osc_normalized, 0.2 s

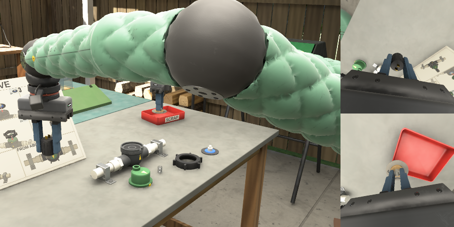R 970 -68 76, 0 0 -100, 35 -94 0, 15. L 749 615 167, 0 0 -100, 85 52 0, 30. Camera 37 1082 511, 58 -76 -30, -79 -61 3

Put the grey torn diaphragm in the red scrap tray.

[0.108, -0.203, -0.024, 0.001, 0.007, -0.051, 1.00, 0.000, 0.000, 0.000, 0.000, 0.000, 0.000, 0.71]
